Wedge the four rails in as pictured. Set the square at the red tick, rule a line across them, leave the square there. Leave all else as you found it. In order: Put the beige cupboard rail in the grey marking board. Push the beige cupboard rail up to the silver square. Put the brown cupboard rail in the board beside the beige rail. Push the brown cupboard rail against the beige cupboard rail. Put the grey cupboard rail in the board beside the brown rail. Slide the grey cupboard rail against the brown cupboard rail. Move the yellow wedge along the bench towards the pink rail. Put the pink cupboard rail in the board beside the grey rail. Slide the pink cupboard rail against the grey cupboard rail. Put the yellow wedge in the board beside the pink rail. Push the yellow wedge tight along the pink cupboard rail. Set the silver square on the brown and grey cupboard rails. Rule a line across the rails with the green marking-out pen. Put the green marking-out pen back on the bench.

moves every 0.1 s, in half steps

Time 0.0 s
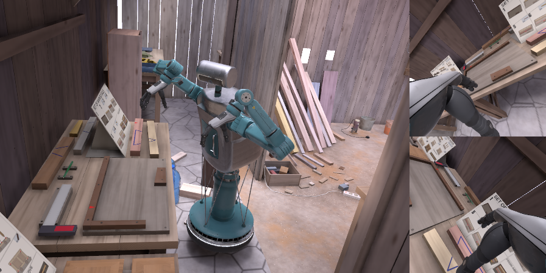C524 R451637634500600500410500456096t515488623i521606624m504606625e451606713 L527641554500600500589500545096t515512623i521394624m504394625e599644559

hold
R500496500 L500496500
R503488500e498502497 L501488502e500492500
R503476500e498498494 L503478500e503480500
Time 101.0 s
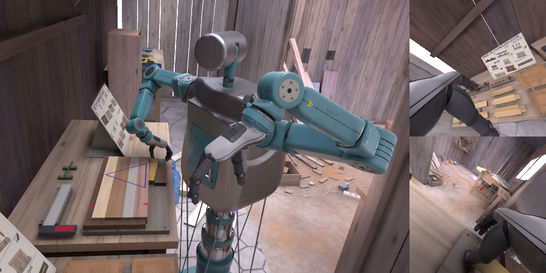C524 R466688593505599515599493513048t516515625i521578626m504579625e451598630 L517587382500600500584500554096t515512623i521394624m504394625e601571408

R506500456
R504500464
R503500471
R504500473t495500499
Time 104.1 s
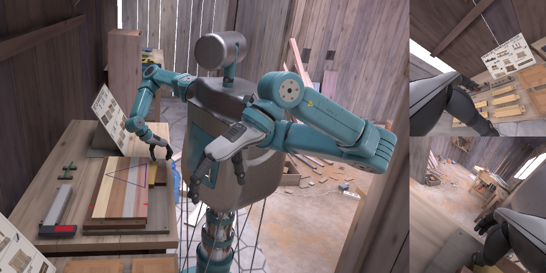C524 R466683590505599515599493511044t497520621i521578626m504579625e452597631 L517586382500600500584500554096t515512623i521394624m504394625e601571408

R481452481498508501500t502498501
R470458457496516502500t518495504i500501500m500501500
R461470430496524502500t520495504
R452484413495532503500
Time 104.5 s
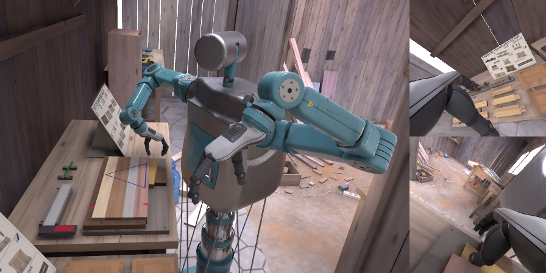C524 R460674581505599512600495500048t507516624i521579626m504579626e451596631 L517586382500600500584500554096t515512623i521394624m504394625e601571408

R447492399494536506500t508498501
R444496394494536506500e443502448
R446496393494536506500e445500443
R444498394494538506500e451496447
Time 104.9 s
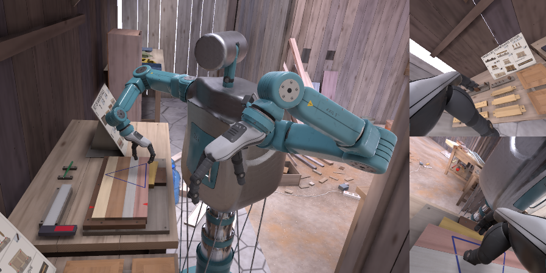C524 R448673559504600507596497474051t515514625i521579626m504579626e439597620 L517586382500600500584500554096t515512623i521394624m504394625e601571408

R445498391493538508500
R443496392493538508500
R446498393495538507500
R446498393495538507500
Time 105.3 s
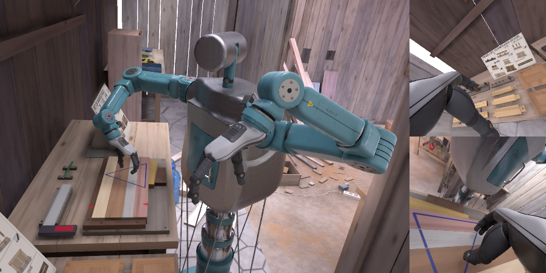C524 R437672535501600503585500448051t515514625i521579626m504579626e430597606 L517586382500600500584500554096t515512623i521394624m504394625e601571408

R445498391496538509500e468500431
R443498392496538509500e471496427
R443498392497538511500e474496425
R443498392498538510500e478498424
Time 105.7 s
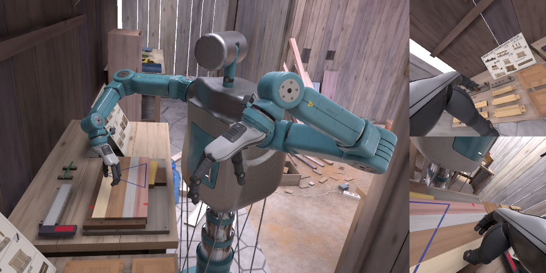C524 R425672512496600501568504426051t515514625i521579626m504579626e424597591 L517587382500600500584500554096t515512623i521394624m504394625e601571408

R445498391498538510500e482496419
R445498391498536510500e487494412
R442496390498536510500e492492404
R442498390499538512500
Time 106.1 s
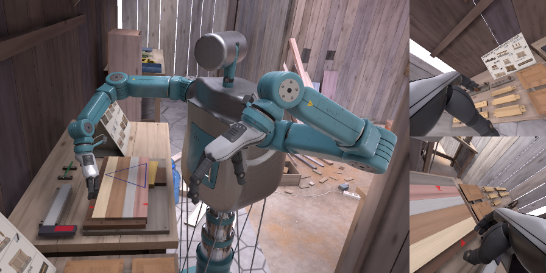C524 R413671488491600503545507411051t515514625i521579626m504579626e421596571 L517586382500600500584500554096t515512623i521394624m504394625e601571408

R444500394501536511500
R447504399500534509500
R454514413500530509500
R462524432502524508500
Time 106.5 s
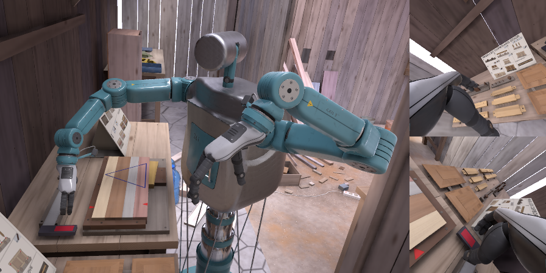C524 R403672467487599507521509403051t515514625i521579626m504579626e424598550 L517587382500600500584500554096t515512623i521394624m504394625e601571408

R474530455501516506500e522520439
R482532475500510504500e518518461
R490528489
R496520497
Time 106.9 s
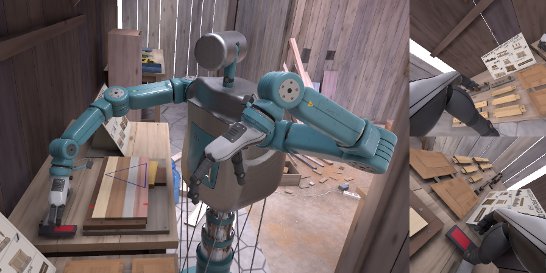C524 R399677460486599509513511401051t515514625i521579626m504579626e428602540 L517586382500600500584500554096t515512623i521394624m504394625e601571408

R498510501
hold
hold
hold
hold
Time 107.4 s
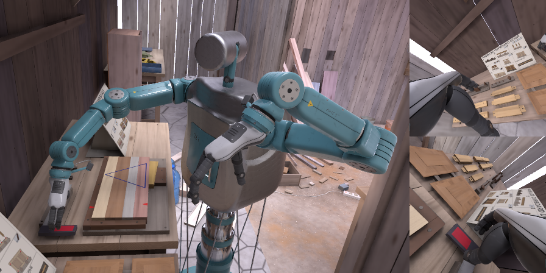C524 R399679460485599509513511401051t515514625i521579626m504579626e428603540 L517587382500600500584500554096t515512623i521394624m504394625e601571408

R500506500
R500514500
R502526499
R502536499
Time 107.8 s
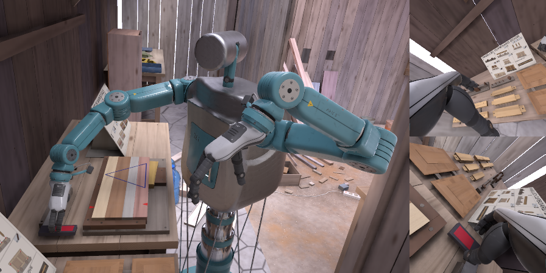C524 R399683460485599509513511401051t515514625i521579626m504579626e429605539 L517587382500600500584500554096t515512623i521394624m504394625e601571408

R500540500
R499536498t500503500i500496500m500497500
R500526500t500509500i500490500m500491500
R502518499t500512500i500487500m500488500
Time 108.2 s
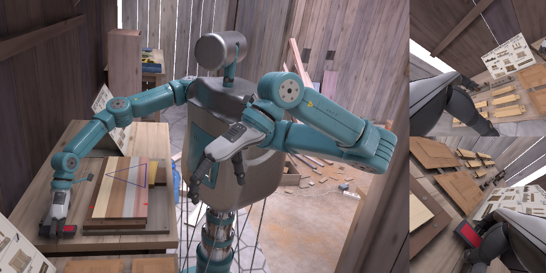C524 R399689460485599509513511401041t515518625i521573626m504574626e431611537 L517587382500600500584500554096t515512623i521394624m504394625e601571408

Rt500512500i500487500m500487500
Rt500502499i500497499m500499499
Rt501513496i500491497m500499498
Rt502528491i499484494m500495497
